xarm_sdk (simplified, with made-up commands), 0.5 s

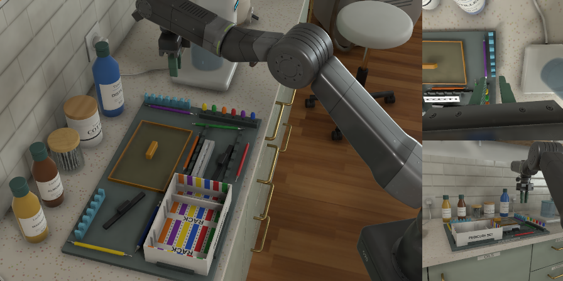R 533 -566 142, 0 0 -100, -38 -93 0, 24. Base. Camera 664 570 1007, -14 -70 -70, -98 19 0
arm.set_servo_cartesian([532.7, -566.3, 141.9, 180.0, 0.3, -22.3])
arm.set_gripper_position(186)
base.move(0.0, 0.0, 0.0)

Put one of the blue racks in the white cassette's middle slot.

arm.set_servo_cartesian([556.0, -577.2, 87.9, 180.1, 0.3, -23.2])
base.move(-0.1, 0.0, 0.0)
